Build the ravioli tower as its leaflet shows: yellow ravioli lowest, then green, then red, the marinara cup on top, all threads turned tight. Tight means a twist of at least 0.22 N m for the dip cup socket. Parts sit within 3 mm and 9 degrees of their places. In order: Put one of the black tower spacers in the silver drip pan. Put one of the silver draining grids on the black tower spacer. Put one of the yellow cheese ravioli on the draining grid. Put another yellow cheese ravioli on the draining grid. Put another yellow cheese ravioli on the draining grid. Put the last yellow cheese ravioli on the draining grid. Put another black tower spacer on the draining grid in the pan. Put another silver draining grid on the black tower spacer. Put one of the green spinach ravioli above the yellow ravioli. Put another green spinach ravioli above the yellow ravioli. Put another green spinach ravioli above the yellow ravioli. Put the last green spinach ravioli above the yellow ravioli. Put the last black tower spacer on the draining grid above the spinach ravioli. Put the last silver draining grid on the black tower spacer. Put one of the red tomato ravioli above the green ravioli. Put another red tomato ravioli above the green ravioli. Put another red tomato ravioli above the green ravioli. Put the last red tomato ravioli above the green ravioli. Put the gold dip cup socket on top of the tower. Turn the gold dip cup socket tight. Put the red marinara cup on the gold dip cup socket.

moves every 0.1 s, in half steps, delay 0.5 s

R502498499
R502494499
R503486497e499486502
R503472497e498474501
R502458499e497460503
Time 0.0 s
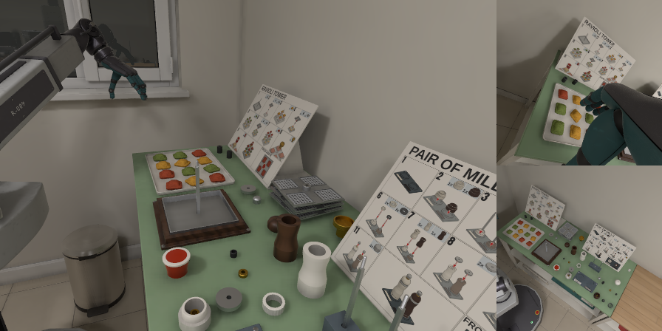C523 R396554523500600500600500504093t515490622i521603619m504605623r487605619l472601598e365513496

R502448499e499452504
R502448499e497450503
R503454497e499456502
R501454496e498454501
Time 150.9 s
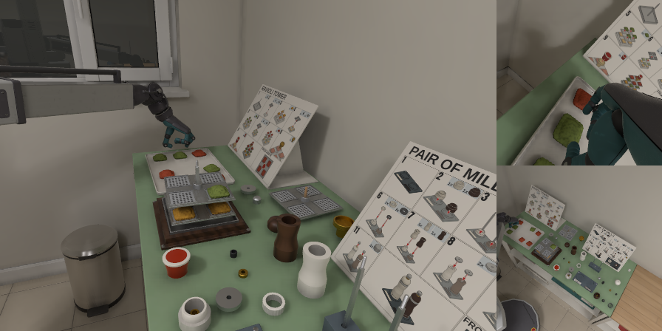C523 R438603524491599493591511539025t516517606i516579605m507537587r491532578l482532570e406547492

R502510499
R501502498
Rt501502499i500499500
Rt501504498i500495500
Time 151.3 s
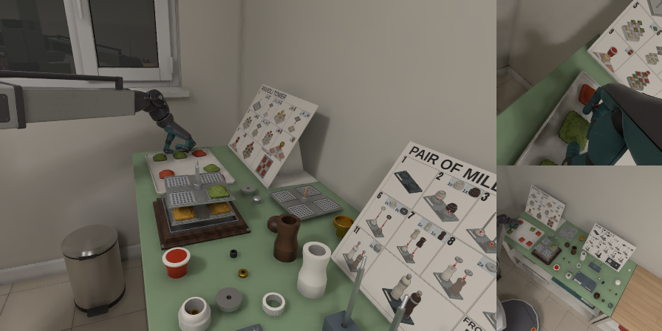C523 R438609524491599493591511539025t516517606i516579605m507537587r491532578l482532570e406552492

Rt501504498
Rt500501500i500500501
Rt500504499i501496499m500499498r500499498l500500499
Rt500508499i501492498m500498496r500499496l501499496
Rt500511498i501489497m500498496
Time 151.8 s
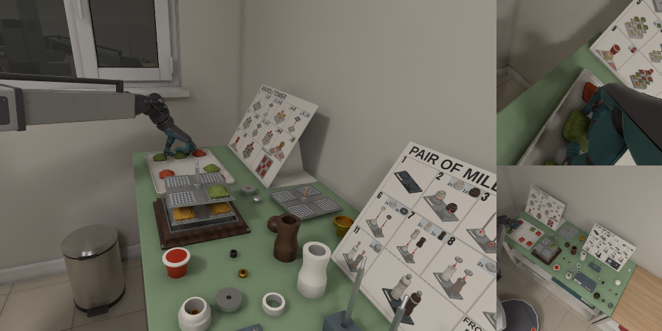C523 R438611524492599493591510539025t516518606i516579605m507537587r491532578l482532570e406554492

Rm500498496r500499496l502499496
Rt501511497m500498496r500499496l502500496
Rm500498496r500499496l502500496
Rt501511496m500499496r500499496l501499496
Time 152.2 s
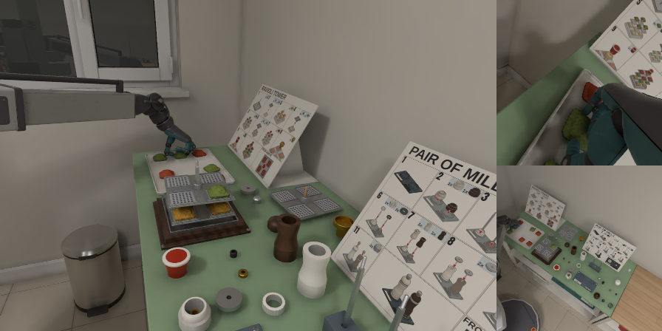C523 R438611524492599493591510539023t517520606i516578605m507537587r491532578l482532570e406554492

R502500499m500499496r500499496l500499496
R502488499m500499496r500499496l500499496
R503474497m500499496r500499496
R503470490t501511496i502489497m500499496r500499496l500501498
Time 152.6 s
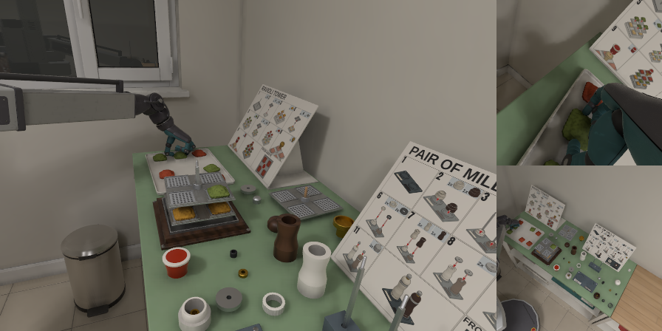C523 R438611524491599493591511539019t516520606i517576604m507534582r492530574l483531565e406554492

R504474478m500500496r500500496
R510476451500502500500
R518474424501504498500
R524470397501504498500m500501498r500500497
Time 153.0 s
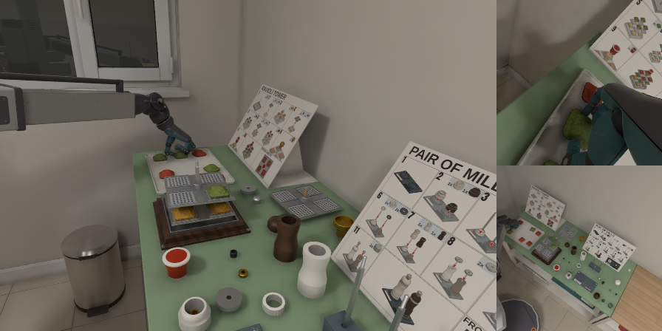C523 R438610524491599493591511539018t517521606i517576604m507532577r492529569l483530560e406553492

R526466381501504498500
R526466376501504498500
R527468372501504498500
R526470374
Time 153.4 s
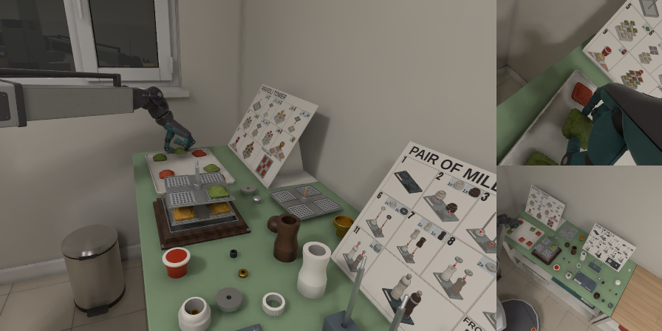C523 R439605519491599493592511539017t517522606i517576605m507532572r492529566l483531557e407548487

R528468377498504499500
R528466377499504498500
R526468376501504498500
R526466374501504498500
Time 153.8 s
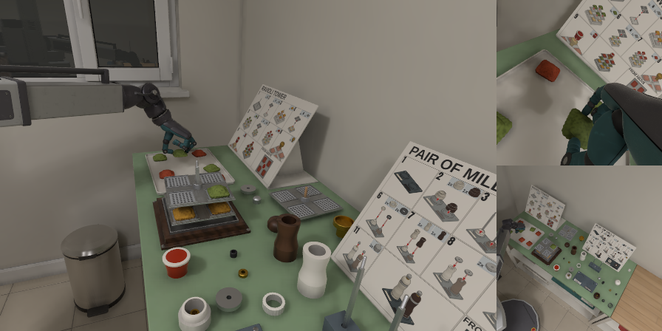C523 R444598495493600495593508536017t517522605i517576605m507533570r492529564l483531557e408543464

R528466377499506498500
R528468381
R524472395499504498500
R518480418
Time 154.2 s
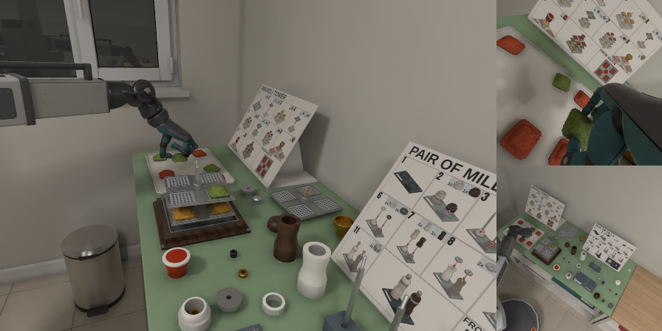C523 R450591468494600495594507534017t517522605i517576605m507533570r492529564l483531557e410537439

R512490445501504498500
R508504473
R505514491
R503512497
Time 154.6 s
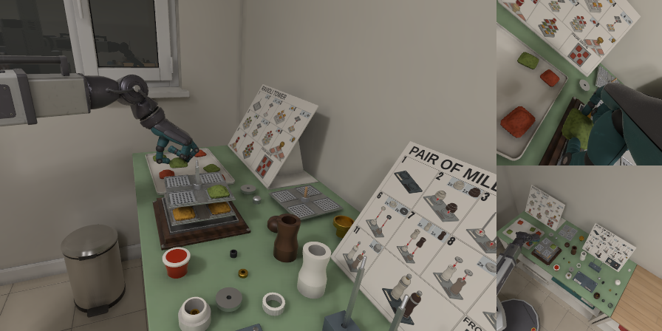C523 R455583441496600496595505531017t517522605i517576605m507533570r492529564l483531557e412531416

hold
hold
hold
hold
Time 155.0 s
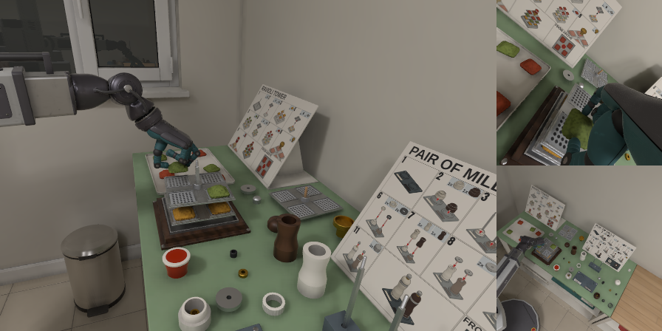C523 R457581428497600497596504528017t517522605i517576605m507533570r492529564l483531557e413530405

R500500500
hold
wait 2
R501508498500498500500
R501514498
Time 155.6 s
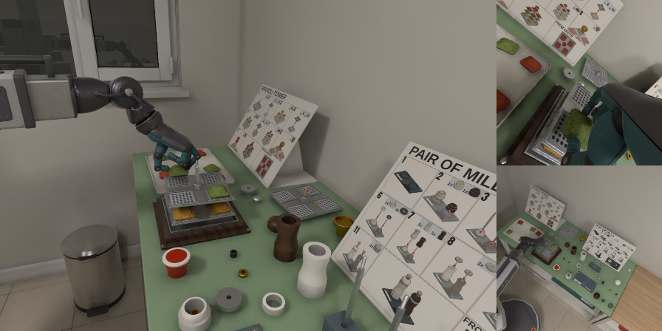C523 R458583428497600496596504528017t517522605i517576605m507533570r492529564l483531557e413531405

R501520496
R501524496499498502500
R501522498
R502516499t500508498i501492498
Rt500503499i500497499r500500499
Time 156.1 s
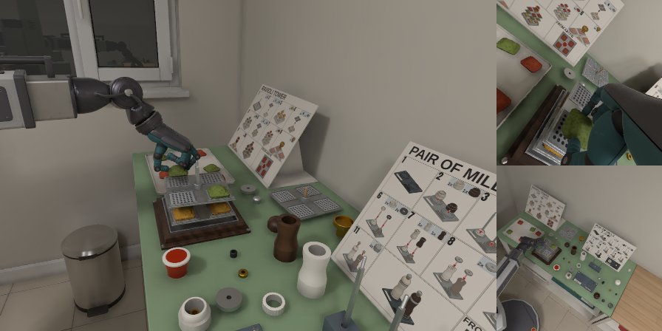C523 R457583428497600496596504529017t517522605i517576605m507533570r492529564l483531557e412532405

Rt500499500i500501500r500499500l499500500
R501500498r499500500l500500499
Ri500502500r500501500l501500500
Rt500499501r500501500l501500500
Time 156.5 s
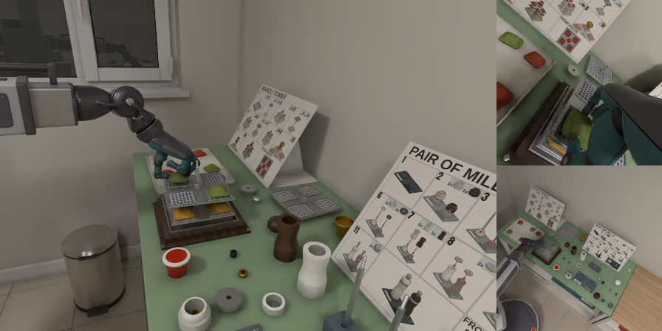C523 R457588428496600496595505530017t517522605i517576605m507533570r492529564l483531557e413535405

Rt499497502i499503503
hold
Rt500497501i500502502m500500503r500500502l500500502
Rt500498500i500501500
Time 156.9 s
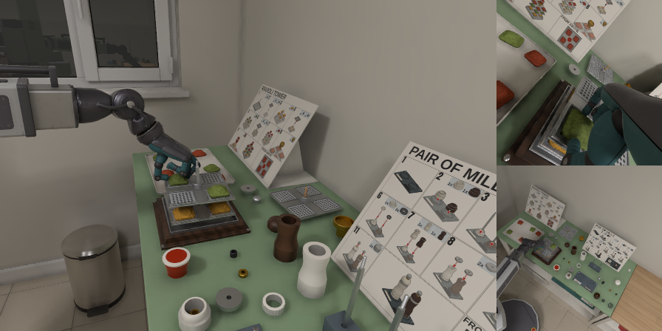C523 R457589428497600496595504530019t517521606i517577605m507533570r492528564l482531556e413536405

Rl500500502
hold
Rl500500501
hold
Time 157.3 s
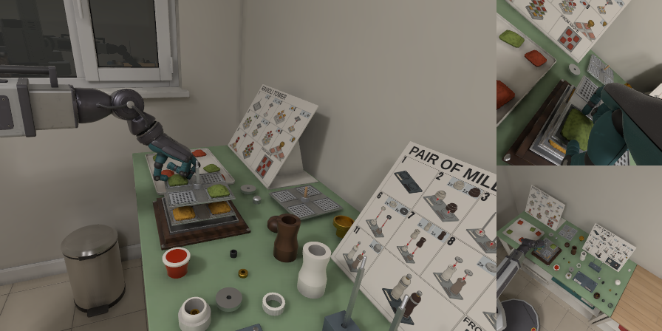C523 R457589428497600496595504530022t516519607i516579607m507533570r492529565l483531556e413536405

hold
R502488499
R502476499
R499476504m500501504r500500503l500500503
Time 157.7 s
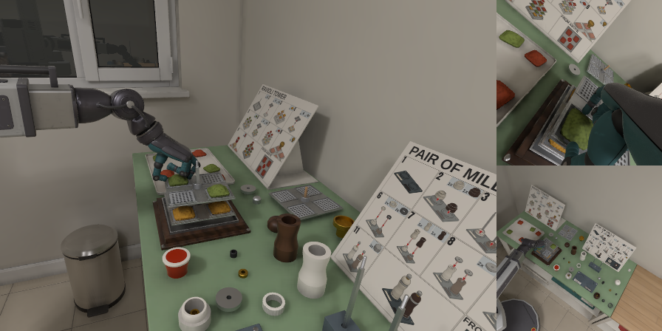C523 R457589428497600496595504530024t517517607i516580607m507533573r492529567l483531558e413536405

R494482515i500499499m500502508r499501506l500501505
R486492540i500499498m500502510r499501507l500501508
R477500566499498502500m500502508r499502506l500501505
R465506592m500502506r500501503l500500503
R459512605499498502500r500501503l500501502
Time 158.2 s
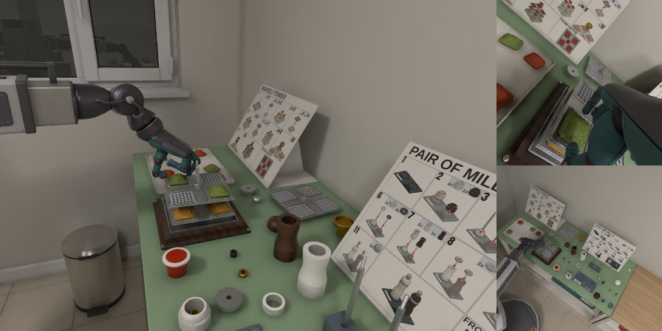C523 R457586428497600496595504530025t517517607i516580607m507533573r492529567l482531559e413534405

R455516610499496502500l500500505
R455520610501496504500
R454522609501498504500m500500501r500500501l500500503
R453524611501498502500
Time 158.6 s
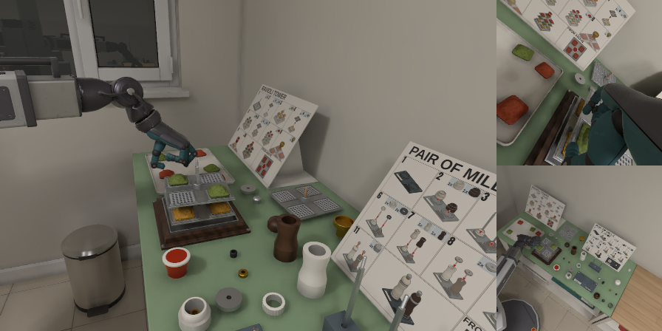C523 R453585439496600495595505531025t516517607i516579605m507535584r491531575l482532566e411532412

R454524609501496502500
R454524609
R455526610499498502500
R454526609501498504500
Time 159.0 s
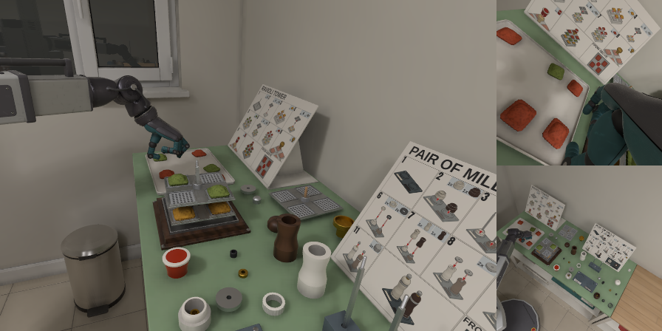C523 R443589464494600494594507532026t516517607i516579605m507536586r491531578l482532570e405535433

R457522606501498504500
R459520596501496502500
R467518576
R479514550501498502500
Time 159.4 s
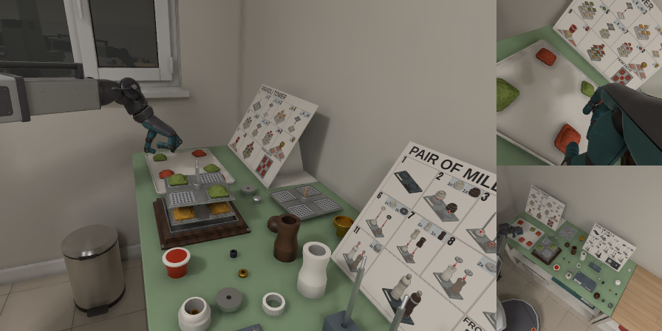C523 R432594489493600494594508534026t516517607i516579605m507536587r491531578l482532570e398539455

R493514525
R498516508
R501510498
hold
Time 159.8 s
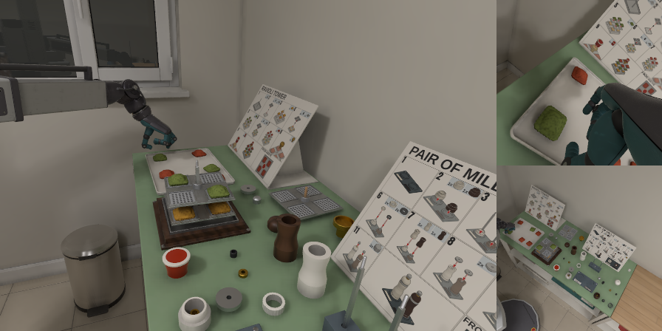C523 R422599511492599493593510536026t516517607i516579605m507536587r491531578l482532570e391543477

hold
hold
hold
R504508499
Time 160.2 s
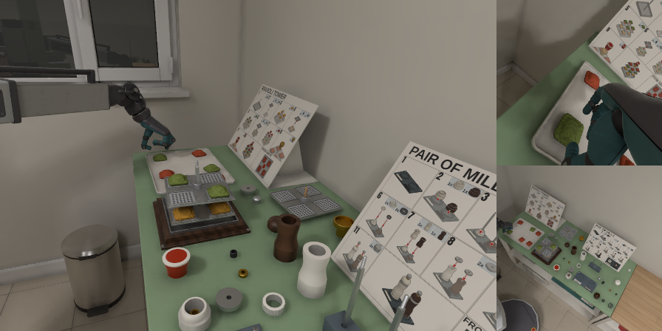C523 R420603516491599493592511536026t516517607i516579605m507536587r491531578l482532570e389546484

R504518499
R504528499
R504532499
R502530499
R502520499
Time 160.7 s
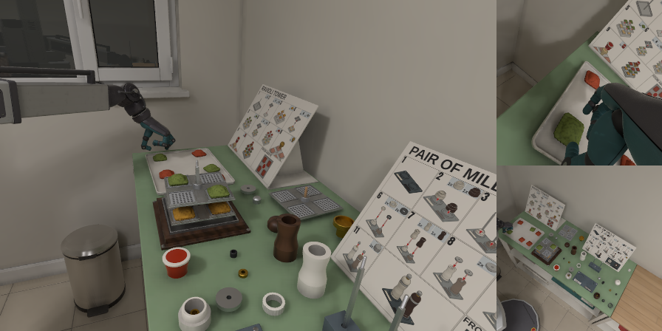C523 R420603516491599493592511536026t516517607i516579605m507536587r491531578l482532570e389547484

R502510499
hold
R501502496500502500500t500502499i500499501
Rt500505498i500495501
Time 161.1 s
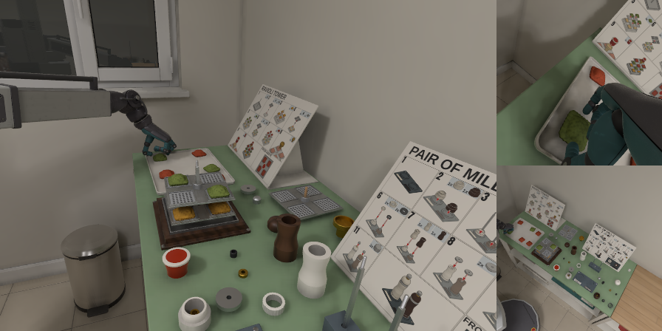C523 R421609517491599493592511536026t516517607i516579605m507536587r491531578l482532570e390552484

R501500498500500500500
Rt500500499i500500501
R501502498t500504499i500497499m500500499r500500498l501500500
Rt500508498i501492497m500498496r500499496l501499497
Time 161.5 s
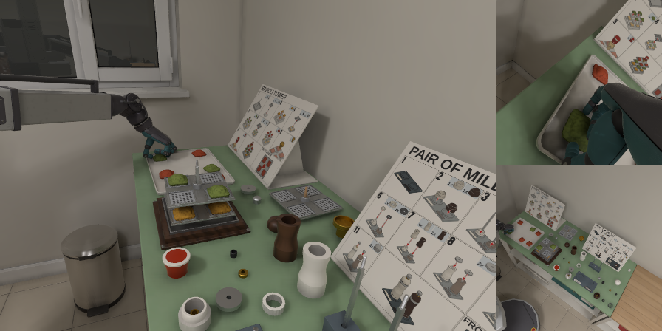C523 R421611517491599493593511536025t516517607i517579604m507536587r491531578l482532570e390554485

Rt501511498i502489497l502499496
Rm500498496r500499496l502499496
Rt501512497m500498496r500499496l502500496
Ri501490497m500498496r500499496l501499496
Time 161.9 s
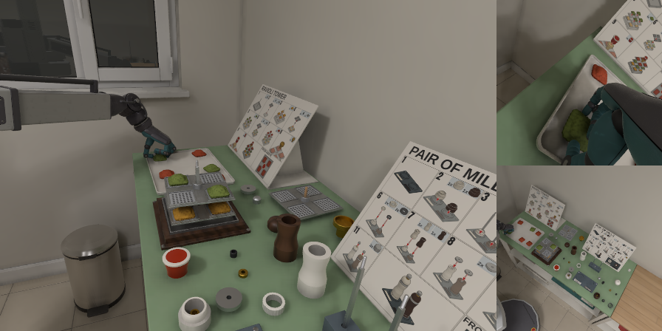C523 R421611517491599494593510536023t516519606i516577605m507536587r491531578l482532570e390554484

Rm500499496r500499496l501499496
R502500499m500499496r500499496l500499496
R502488499m500499496r500499496
R503476497t501512496i501491498m500499496r500499496
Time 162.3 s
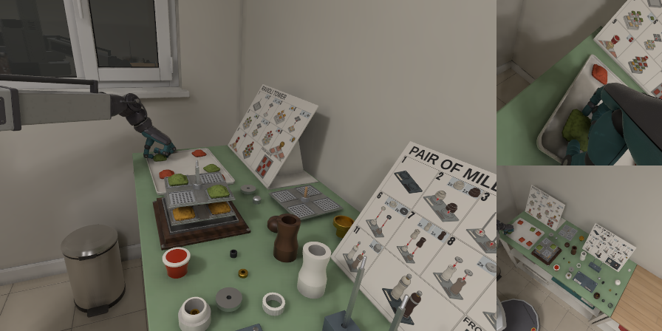C523 R421611517491599494593510536020t516520606i517575604m507534582r492530575l483531566e390554484

R504472493m500499496r500499496l501501498
R507472483
R516472461500502500500t501510497m500500497r500500496l500501499
R525470436501502498500
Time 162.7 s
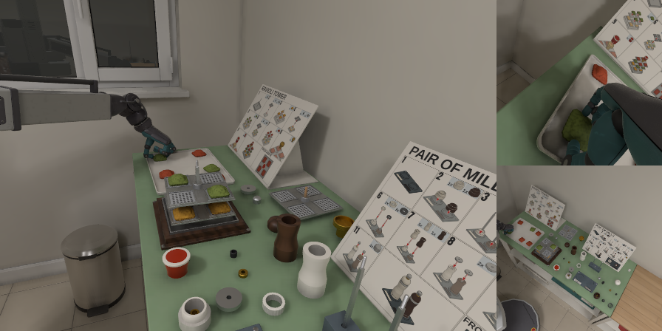C523 R421611517491599493593511536018t516520607i517574604m507532577r492529570l484530560e390554484

R532464411501502498500
R539456395m500501498r500500497
R542452385501502498500
R540454385
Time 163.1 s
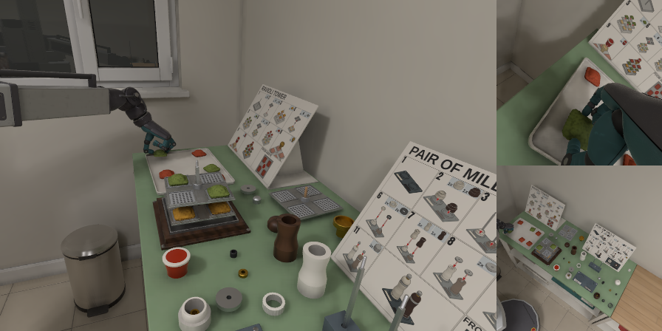C523 R422605514491599493593511536017t517521606i517576605m507531573r492528567l484530558e390549483

R539454386501502498500
R541456387
R541456387498504499500
R542454385498504499500
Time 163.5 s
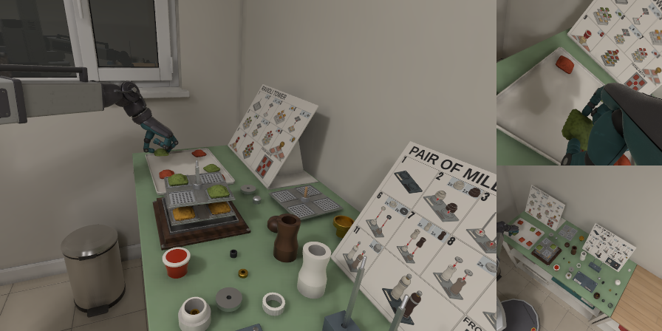C523 R429597494492600494593509535017t517521606i517575605m507532571r492528565l483531557e394543466

R544454386499502498500
R543456388499502498500
R545458388
R548460387501502498500
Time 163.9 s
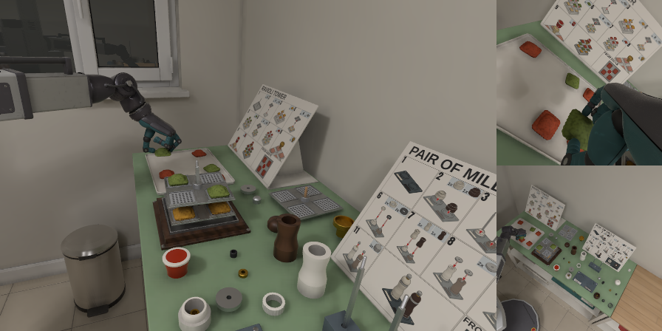C523 R437587470494600495594508533018t517521606i517575605m507532570r492528565l483531557e399535443

R552466386501504498500
R554474387499504498500
R556490395499502498500
R553508405499502498500
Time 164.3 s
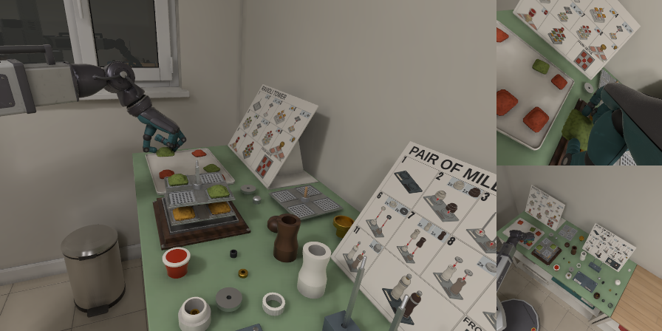C523 R446577445495600495595507532018t517521606i517575605m507532570r492528565l483531557e404527421

R541536431
R527556458501502498500
R514554479
R504536495
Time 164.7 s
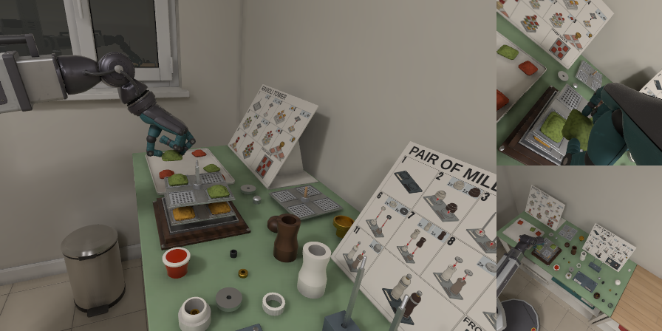C523 R457570420496600496595505530018t517521606i517575605m507532570r492528565l483531557e411521401

R501520498
hold
hold
R502498499
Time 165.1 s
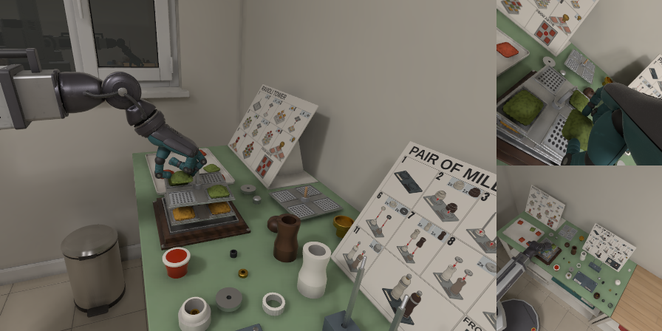C523 R464579407497600497596504529018t517521606i517575605m507532570r492528565l483531557e418527388

R502500499
R501508498
R501514498
R502520499
R502524499
R501522498
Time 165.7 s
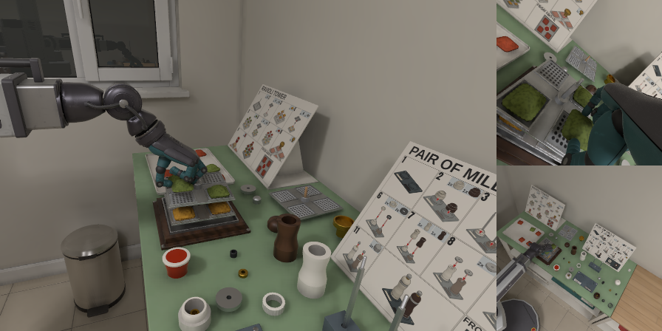C523 R464582407497600496596504529018t517521606i517575605m507532570r492528565l483531557e418531388

R501516498t500507498i501492498l501500500
R501508498500498500500t500503499i500497499r500500499l501500500
Rt500499500i500501500r500500501l500500501
Rr500500501l500500501
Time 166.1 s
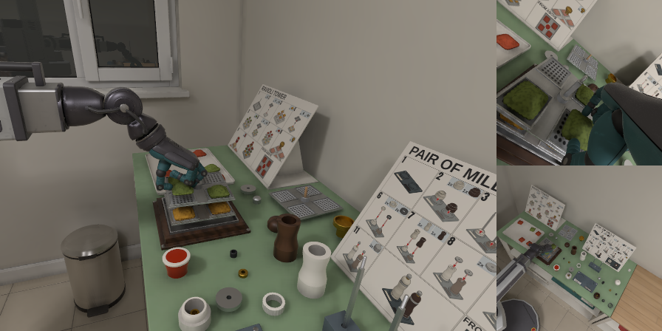C523 R464585407497600496596504529018t517521606i517575605m507532570r492528565l483531557e418533388

Rt500499501i500502500r499500500
Rt500498501r500500499
Rt500497501i500503500
Rm500501508r500501505l500501504
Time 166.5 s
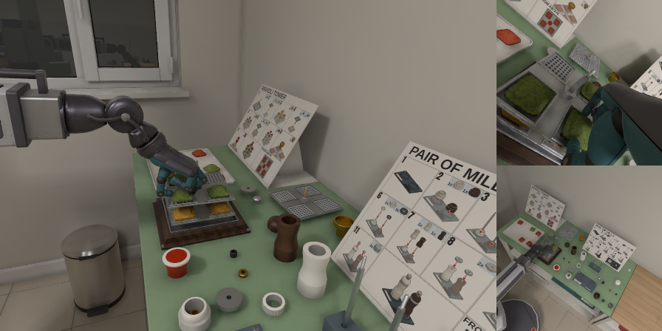C523 R464589407497600496596504529018t517521606i517575605m507532570r492528564l483531557e418536388

Rt499498500m500502509l500500505
Rm500502509r500500506l500501510
Rm500503508r499502507l500500505
Rm500502507
Rm499502506r499502504l500501502
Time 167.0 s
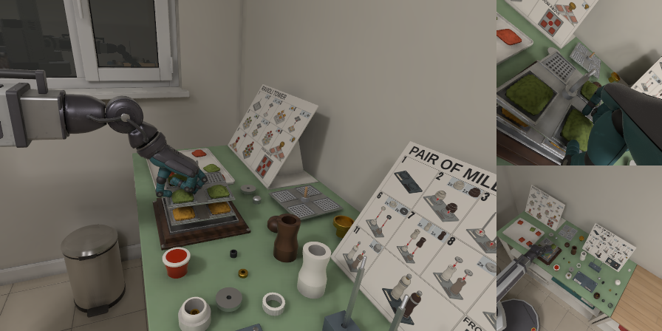C523 R464589407497600496595504530021t517519607i517578605m507532570r492528565l483531557e418536388

R502498499r500501503l500501505
R502484499
R502466499m500500501l500501504
R502438501
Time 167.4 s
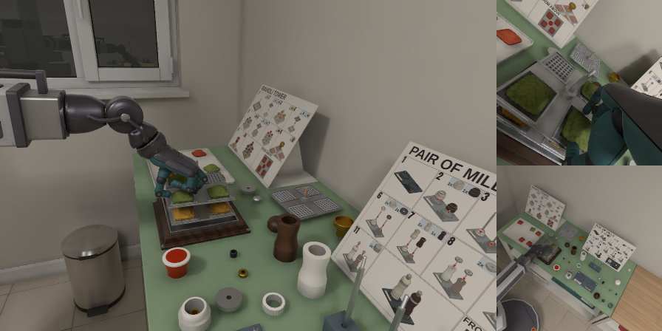C523 R464589407497600496595504530025t516517607i517579605m507535580r492529573l483531565e418536388

R502416507499498502500
R505416526499494502500
R507434548499490502500
R509468576499488502500
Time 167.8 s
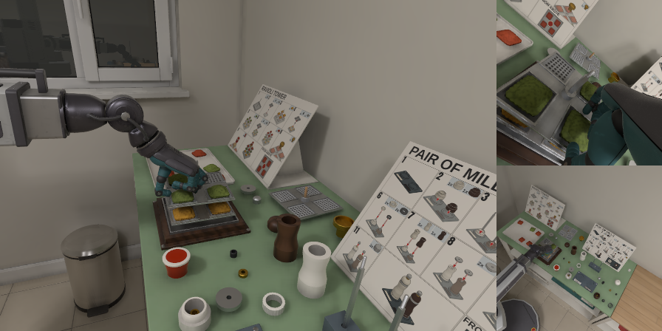C523 R464588407497600496595504530026t516517607i517579605m506536586r491531578l482532569e418535388

R513500598499488504500
R513528612499488504500
R512544616499488502500
R511552618499488502500
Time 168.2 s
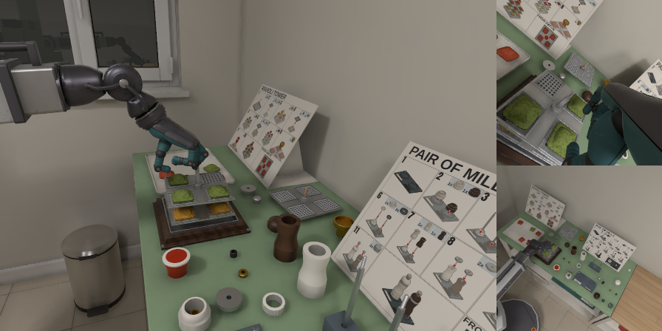C523 R465572410497600496595504531026t516517607i517579605m506536587r491531579l482532570e419522390

R512554616501488502500
R513554614502488501500
R511556614502490501500
R510556615501490502500r500500499
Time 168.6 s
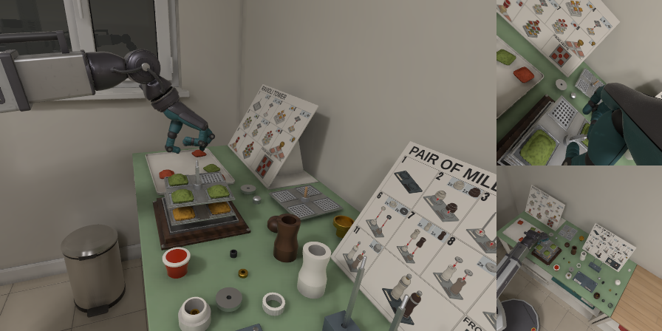C523 R467570430495600494592507540026t516517607i517579605m506536587r491531579l482532570e424520407

R510556615501490502500
R511552612502490501500
R510552607502490501500
R509542584500492500500
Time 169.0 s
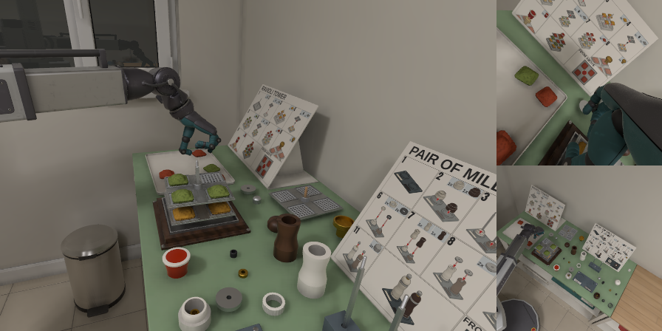C523 R469582456494600492587509548026t516517607i517579605m506536587r491531579l482532570e430529429

R506532558500492500500
R504526530
R502520509502498501500
R501512498
